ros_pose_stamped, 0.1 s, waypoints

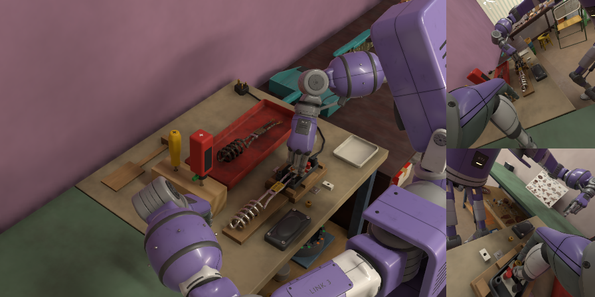R 457 -92 904, 0 0 -100, -42 91 0, 5, tips 15 32 125, 15 61 126, 6 44 75, -10 40 66. L 435 324 984, 1 0 -100, -23 97 0, 66, tips 15 8 124, 16 -102 125, 6 -43 74, -10 -40 66. Base. Camera -154 909 1926, 51 -57 -64, -74 -68 2
right_pose: {position: {x: 0.4569, y: -0.0922, z: 0.9042}, orientation: {x: 0.216, y: -0.976, z: -0.001, w: 0.001}}
right_gripper: {position: 0.0049}
right_thumb: {thumb_x: 0.0150, thumb_y: 0.0325, thumb_z: 0.1246}
right_index: {index_x: 0.0154, index_y: 0.0609, index_z: 0.1259}
right_middle: {middle_x: 0.0060, middle_y: 0.0438, middle_z: 0.0745}
right_ring: {ring_x: -0.0099, ring_y: 0.0400, ring_z: 0.0660}
left_pose: {position: {x: 0.4348, y: 0.3239, z: 0.9837}, orientation: {x: -0.114, y: 0.994, z: -0.001, w: 0.004}}
left_gripper: {position: 0.0658}
left_thumb: {thumb_x: 0.0154, thumb_y: 0.0082, thumb_z: 0.1242}
left_index: {index_x: 0.0156, index_y: -0.1018, index_z: 0.1251}
left_middle: {middle_x: 0.0061, middle_y: -0.0435, middle_z: 0.0740}
left_ring: {ring_x: -0.0101, ring_y: -0.0403, ring_z: 0.0659}
base: {forward: 0.0000, left: 0.0000, turn_left: 0.000}

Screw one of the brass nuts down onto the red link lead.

right_pose: {position: {x: 0.4569, y: -0.0923, z: 0.9041}, orientation: {x: 0.213, y: -0.977, z: -0.003, w: 0.001}}
right_gripper: {position: 0.0000}
right_thumb: {thumb_x: 0.0165, thumb_y: 0.0441, thumb_z: 0.1207}
right_index: {index_x: 0.0174, index_y: 0.0506, index_z: 0.1216}
right_middle: {middle_x: 0.0059, middle_y: 0.0438, middle_z: 0.0730}
right_ring: {ring_x: -0.0102, ring_y: 0.0401, ring_z: 0.0658}
left_pose: {position: {x: 0.4345, y: 0.3241, z: 0.9834}, orientation: {x: -0.114, y: 0.994, z: 0.000, w: 0.004}}
left_gripper: {position: 0.0657}
left_thumb: {thumb_x: 0.0154, thumb_y: 0.0080, thumb_z: 0.1243}
left_index: {index_x: 0.0157, index_y: -0.1016, index_z: 0.1250}
left_middle: {middle_x: 0.0061, middle_y: -0.0437, middle_z: 0.0738}
left_ring: {ring_x: -0.0101, ring_y: -0.0403, ring_z: 0.0660}
base: {forward: 0.0004, left: 0.0000, turn_left: 0.000}
